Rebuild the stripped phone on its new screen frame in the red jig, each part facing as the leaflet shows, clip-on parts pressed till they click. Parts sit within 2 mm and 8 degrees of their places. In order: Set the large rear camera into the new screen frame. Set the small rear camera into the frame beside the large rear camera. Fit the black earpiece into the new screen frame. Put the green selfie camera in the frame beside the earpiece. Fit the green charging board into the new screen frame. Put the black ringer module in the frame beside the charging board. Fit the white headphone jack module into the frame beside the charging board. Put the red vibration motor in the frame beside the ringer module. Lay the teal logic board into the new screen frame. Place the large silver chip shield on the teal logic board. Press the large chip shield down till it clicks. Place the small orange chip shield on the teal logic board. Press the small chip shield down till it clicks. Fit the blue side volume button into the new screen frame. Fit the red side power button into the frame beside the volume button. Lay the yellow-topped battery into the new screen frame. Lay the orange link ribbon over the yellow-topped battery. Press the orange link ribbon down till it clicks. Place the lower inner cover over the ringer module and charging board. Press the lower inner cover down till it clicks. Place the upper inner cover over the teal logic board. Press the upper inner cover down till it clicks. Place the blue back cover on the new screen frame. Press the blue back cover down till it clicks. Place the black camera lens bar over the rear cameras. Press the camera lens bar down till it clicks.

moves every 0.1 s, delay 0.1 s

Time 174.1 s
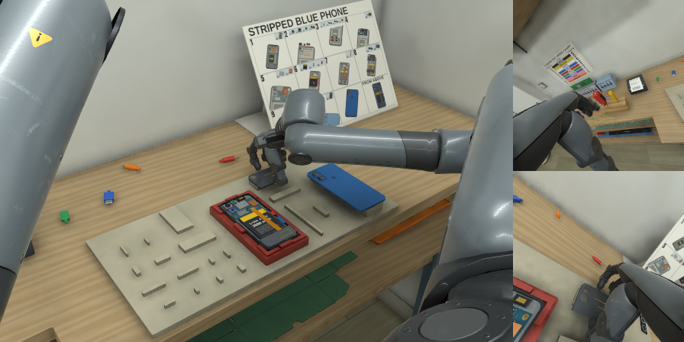C533 R505660490501600500454501589032t517513610i527580611m506544575r487540566e602614438 L434566343501600500590499456096t517513622i529394623m506393625r482393621e465561252

hold
hold
hold
R500501499t500505498i500495498
hold
hold
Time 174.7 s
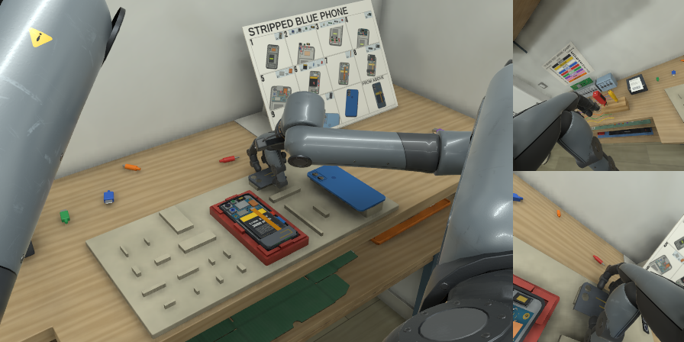C533 R505660490501600500454501589029t517515609i527578610m506544575r487540566e602614438 L434566343501600500590499456096t517513622i529394623m506393625r482393621e465561252

Rt500501500i500499500m500500499
Rt500501501i500499500m500500497r500500497
hold
R500500500t501504499i500496499m500500497r500500497
R500498500m500500497r500500497
R499494499m500500497
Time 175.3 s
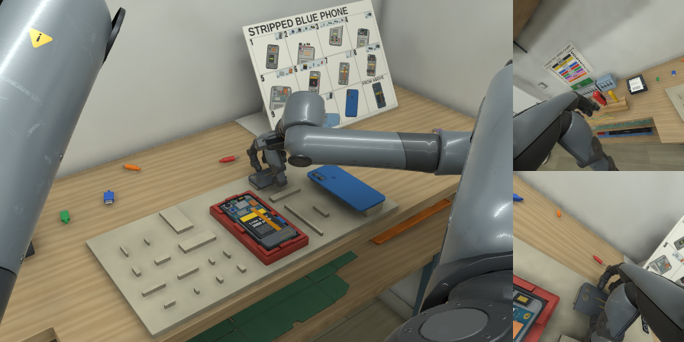C533 R505660490501600500454501589027t517516608i527576609m506544571r487540563e602614438 L434566343501600500590499456096t517513622i529394623m506393625r482393621e465561252

R498489496i500496499m500500497r500501498
R494485488t500503499r500501498
R490484477m500500498
R485487467e493503500
R482491459e489506499
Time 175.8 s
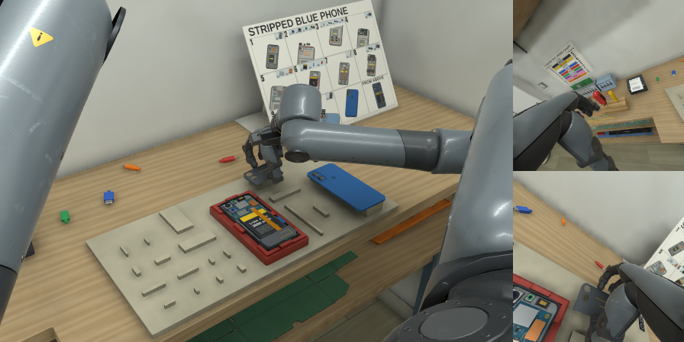C533 R502654483501600500454501589026t517517608i527575609m506544567r487541560e601614438 L434566343501600500590499456096t517513622i529394623m506393625r482393621e465561252

R482495459e487509496
R483500462e486510495
R486503470
R491506479
R495507488
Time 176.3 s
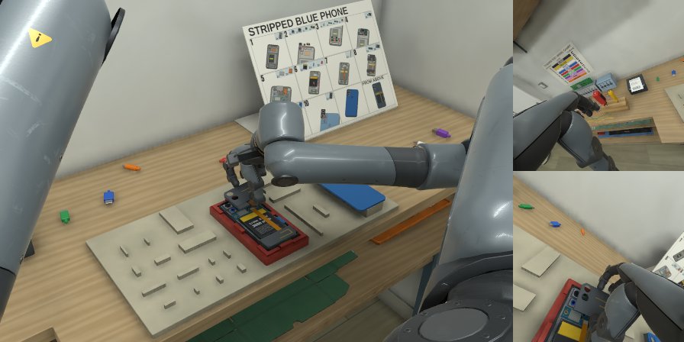C533 R493653463501600500454501589026t517517608i527575609m506544567r487541560e594618436 L434566343501600500590499456096t517513622i529394623m506393625r482393621e465561252

R498506495
R500504499
hold
hold
hold
R501503500499500504500
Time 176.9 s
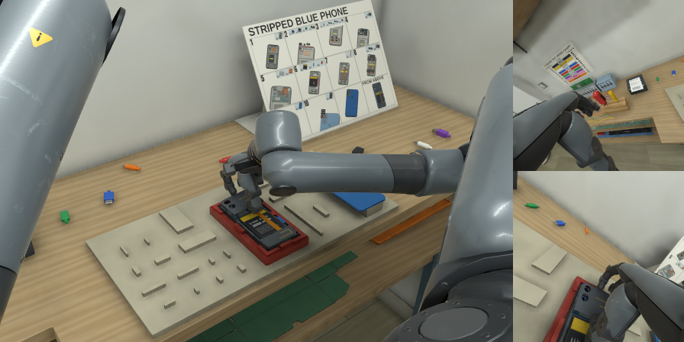C533 R492655461501600499454501589026t517517608i527575609m506544567r487541560e593620435 L434566343501600500590499456096t517513622i529394623m506393625r482393621e465561252

R502505500498501506500
R502505500499501504500
R501504500
hold
hold
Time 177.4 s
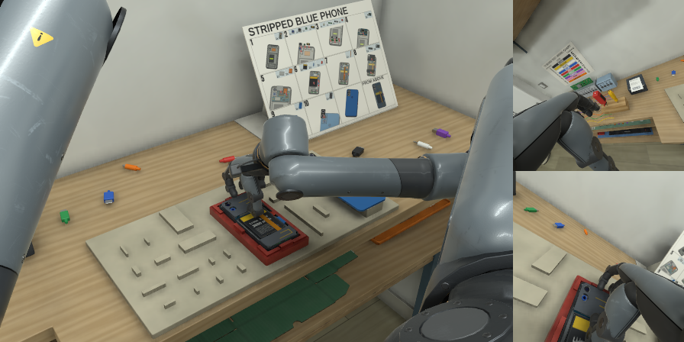C533 R492657461495600498455499589026t517517608i527575609m506544567r487541560e596621433 L434566343501600500590499456096t517513622i529394623m506393625r482393621e465561252

R500501500
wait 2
Rt500502500i500498500m500500502r500500501
Rt500498502i500502502m500500505r500499505
Rt500496502i500504502m500500506r500500506
R500501500t500495502i500505502m500500506r500499505
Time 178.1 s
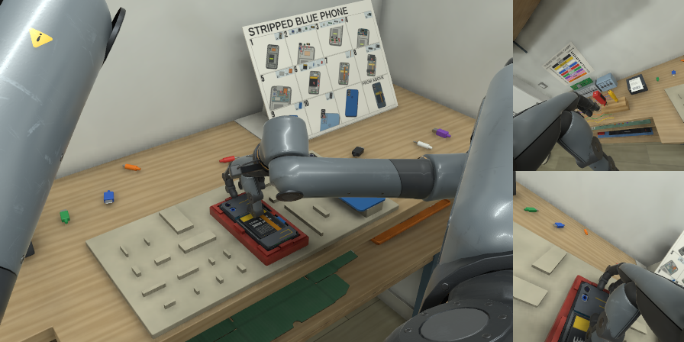C533 R492657461495600498455499589026t517517608i527576610m506544570r487541563e596621433 L434566343501600500590499456096t517513622i529394623m506393625r482393621e465561252

Rt500495502i500504502
R500500500t500496502i500504502
R500498500
R500496501t500497501i500504501
Ri500504500
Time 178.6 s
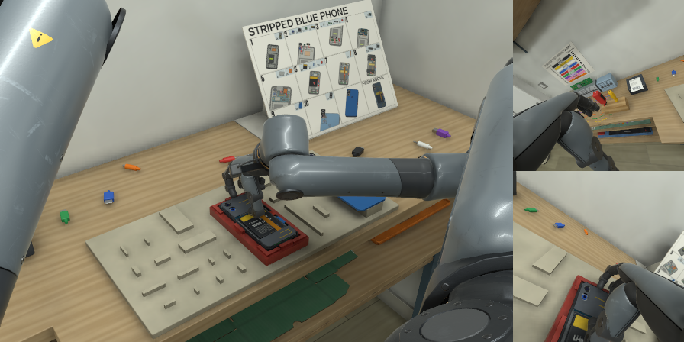C533 R493656461495600498455500589033t517512611i527580612m506544575r487540566e596621433 L434566343501600500590499456096t517513622i529394623m506393625r482393621e465561252

Rt500500499i500500499
Rt500501499i500498499
R500499499
Rt500504498i500496498
R499500500501500497500t500509498i499491498
R499501501501500494500t500503500i500499500
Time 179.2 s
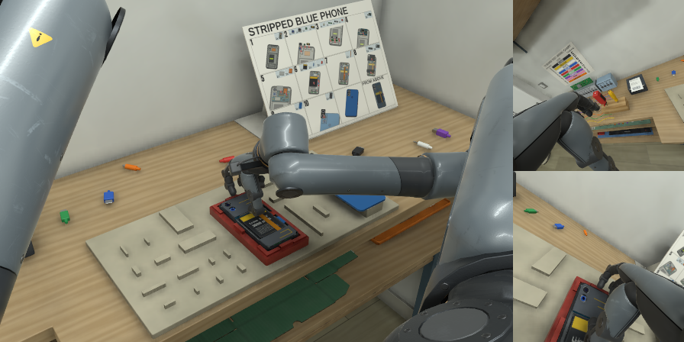C533 R492656461495600498455499589032t517513609i527579611m506544575r487540566e596620434 L434566343501600500590499456096t517513622i529394623m506393625r482393621e465561252

R499501501t500502500i500499500m500500498r500500499
R499501501t500503499i500495499m500501500r500500501
R500501500t500501499i500498499r500500501
R500501500t500504499i500497499m500500501
R500504500i500497500
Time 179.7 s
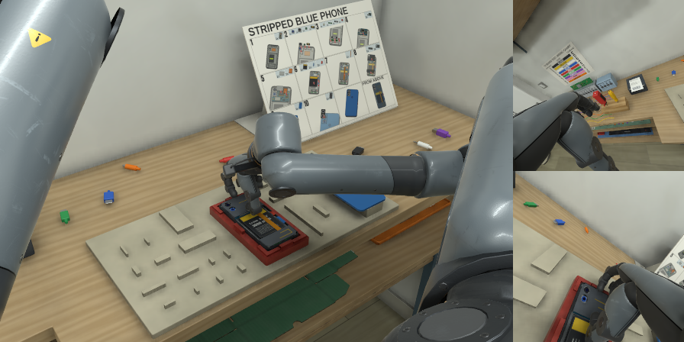C533 R492656461500600499455501589022t517519608i526572609m506544575r487540567e593620435 L434566343501600500590499456096t517513622i529394623m506393625r482393621e465561252

R500507500t500503500
R501509499t500500499i500497499m500500499r500500499
R501512498500500499500t500503499i499495498m500500497r500500497
R501514499t500506499i499493498
R501515499t501506500m500500497r500500497
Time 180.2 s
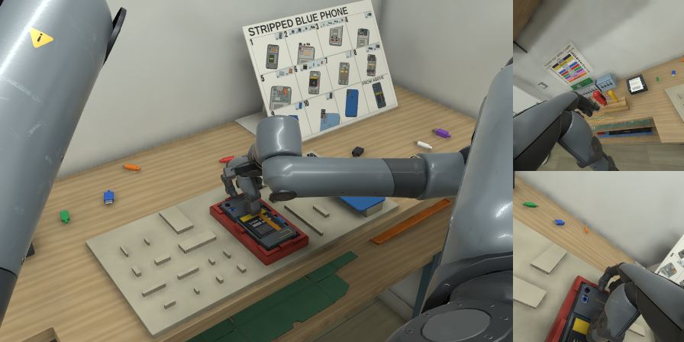C533 R492657461499600500455500589018t517522606i526569607m506544574r487540566e593621434 L434566343501600500590500456096t517513622i529394623m506393625r482393621e465561252

R501514500t501506500i500495500m500500497r500500497
Rt501505501i500498501m500500497r500500497
Rt501503502i500500502m500500497r500500497
Rt501501502i500502502m500500497r500500497
R501512502t500499503i500503503
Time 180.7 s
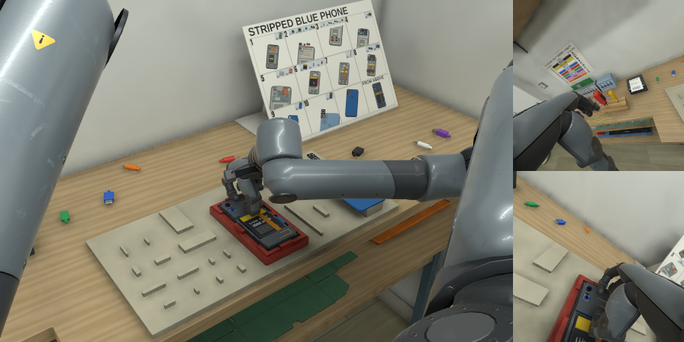C533 R492658461499600500455500589009t517528605i526563606m506544569r487540561e593621434 L434566342500600500590500456096t517513622i529394623m506393625r482393621e465561252

R501505502t500494509i501508509m500500501r500500501
R501498502t500482517i502522517m500500505r500500505e500497504
R501496501t499469517i502529517m500500506r500500507
R503499500t500468511i503531511m500500506
R508500501499496498500t499466503i502519502
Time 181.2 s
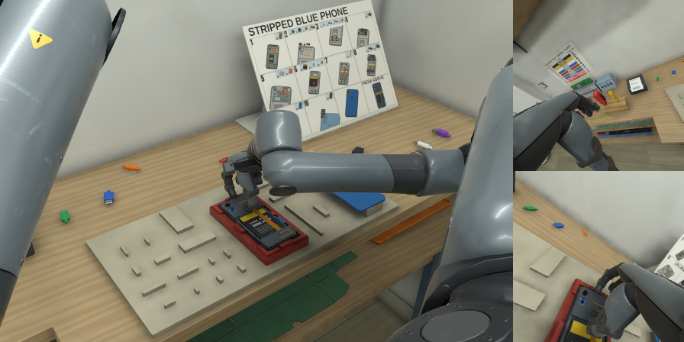C533 R491654462499600500455499589024t518523619i527582623m506544572r487540564e593620436 L434566343501600500590500456096t517513622i529394623m506393625r482393621e465561252

R516497504500490499500t499471498i501505500
R529489512501480500500t499486497
R541486516500471500500t500501500 L502499501
R550489519500465500500t500506502
R554492520500461500500t500507502
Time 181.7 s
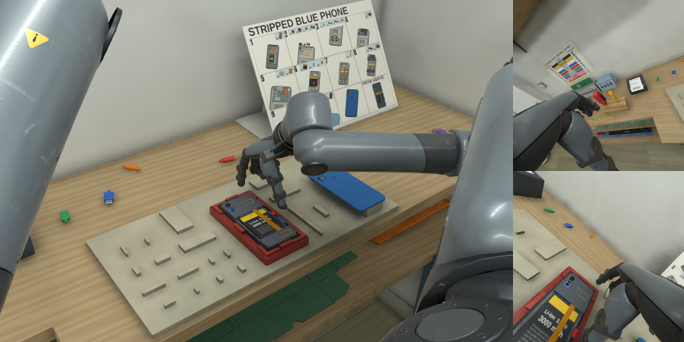C533 R503650466501600500432501573067t517488622i528598625m506544575r487540566e610610437 L433566343501600500590499456096t517513622i529394623m506393625r482393621e465561252

R550495519499462500500 L499501499
R545498518499466500500e532449496
R544500518500468500500e519463496
R543502518500469500500e511480496
R537504515499473500500
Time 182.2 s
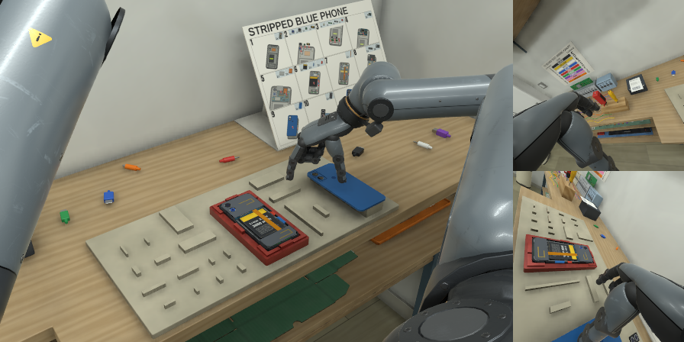C533 R530648476500600501401500514060t517495624i528598625m506544575r487540566e633582435 L434566343501600500590499456096t517513622i529394623m506393625r482393621e465561252

R526507510499480500500
R515508506499488500500
R506507503
R501505500
hold
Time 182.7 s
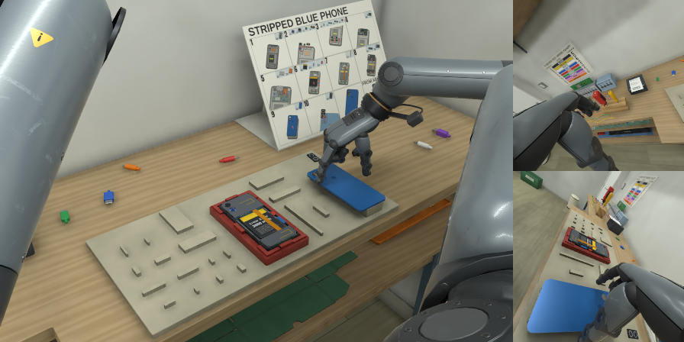C533 R542651481499600501402499482060t517495624i528598625m506544575r487540566e634583434 L434566343501600500590499456096t517513622i529394623m506393625r482393621e465561252

hold
hold
R501503500
R501506500
R500507500
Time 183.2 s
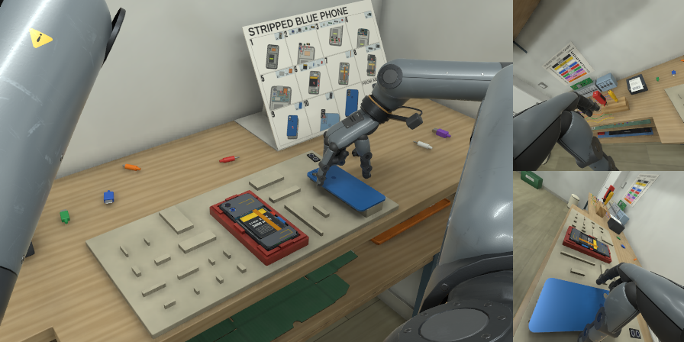C533 R542652481499600501402500483060t517495624i528598625m506544575r487540566e634583434 L434566343501600500590499456096t517513622i529394623m506393625r482393621e465561252

R500507500
R500506500
R500504500
hold
hold
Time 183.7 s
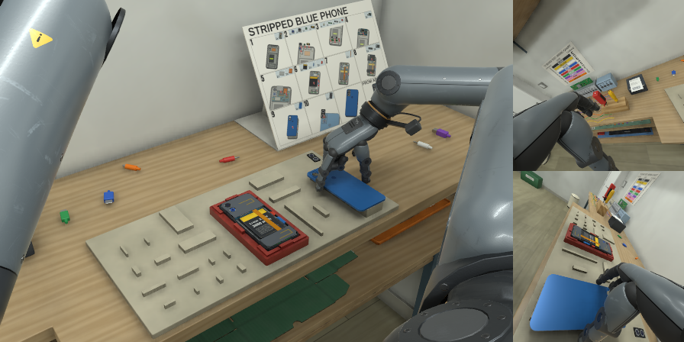C533 R542655481499600501402500483060t517495624i528598625m506544575r487540566e633584434 L434566343501600500590499456096t517513622i529394623m506393625r482393621e465561252

hold
Rt500504500i500495500
hold
Ri500496500
Rt499498500i500501500
Rt500502500i500496500m500500499
Rt500508501i500492501m500500497r500500498
Rt500511501i499489501r500500497
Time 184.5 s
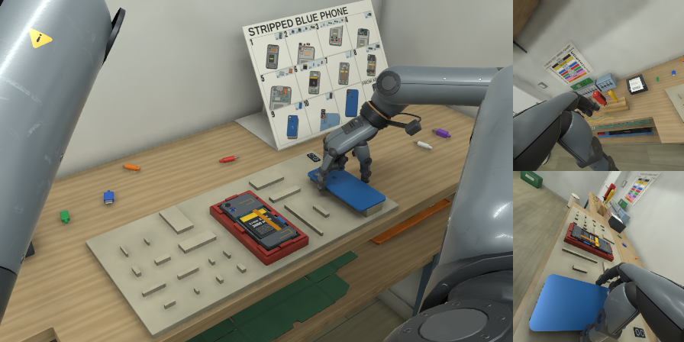C533 R542655481499600501402499483055t517497624i528594625m506544575r487540566e633584434 L434566343501600500590499456096t517513622i529394623m506393625r482393621e465561252

Rm500500497r500500497
R500499500m500500497r500500497
R500497500t501509501m500500497r500500497
R497494498m500500497r500500497
R493490494m500500497r500500497
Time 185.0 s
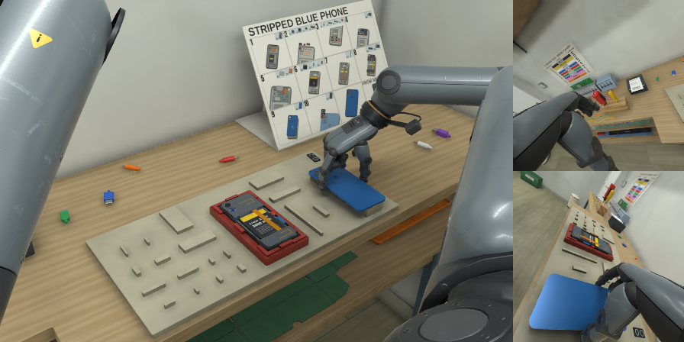C533 R542655481499600501402499483051t516500624i528591626m506544570r487540562e633584434 L434566343501600500590499456096t517513622i529394623m506393625r482393621e465561252

R483487489500499500500e497491506
R471488482m500500497r500501498
R460491475499499499500
R453493471499499499500
R450496469499499500500i499491500m500501498r500501499
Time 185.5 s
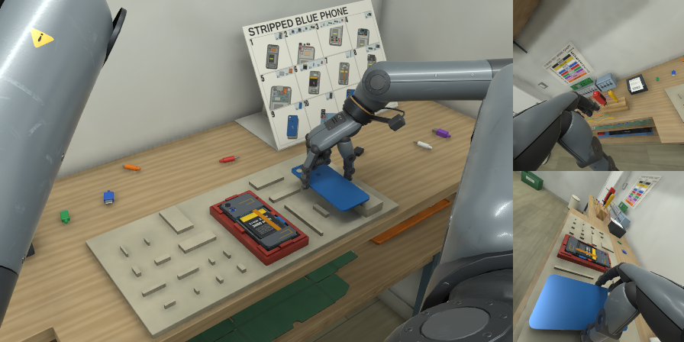C533 R530649473500600500402500481051t516500624i528591626m506544565r487541558e629581439 L434566343501600500590499456096t517513622i529394623m506393625r482393621e465561252

R449499468499499500500
R452500470
R457502473499499500500t502510501r500501499
R465505478
R476508484
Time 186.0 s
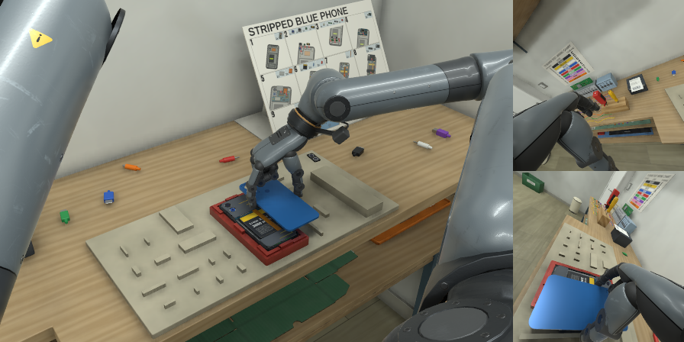C533 R504649456502600498402502479052t516500624i528591625m506545564r487542557e612582451 L434566343500600500590499456096t517513622i529394623m506393625r482393621e465561252

R487508490
R495506496500499501500
R499505499
hold
hold
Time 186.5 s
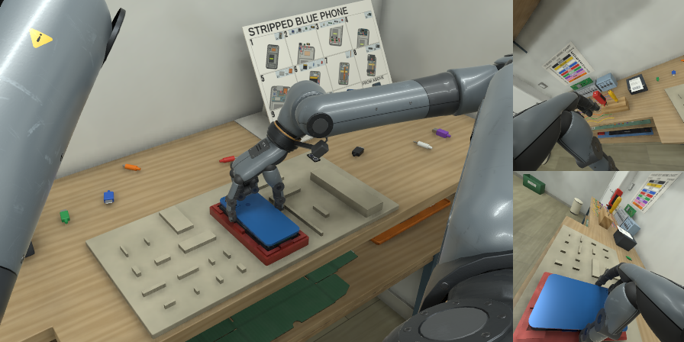C533 R497653452502600498402501478052t517500624i528591625m506545564r486543556e607588451 L434566343501600500590499456096t517513622i529394623m506393625r482393621e465561252

hold
R500502501499500501500
R499504501498499501500
R499505501
R500504500
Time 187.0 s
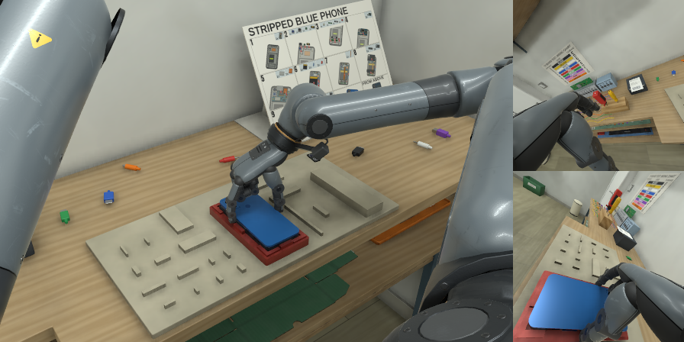C533 R497654452501600496402500478052t517500624i528591625m506545564r486543556e607589451 L434566343501600500590499456096t517513622i529394623m506393625r482393621e465561252

hold
hold
hold
Rt500505500i500496500
Rt500499500i500499500
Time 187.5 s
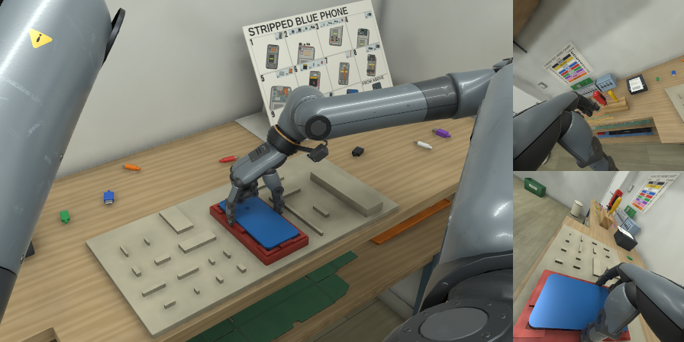C533 R497655452501600496403500478052t517500624i528591625m506545564r486543556e606590451 L434566343501600500590499456096t517513622i529394623m506393625r482393621e465561252

Ri500501500
R500500500t500498500i500501500
Rt500499500i500502500
Rt500498500i500503500
Rt500498500i500503500
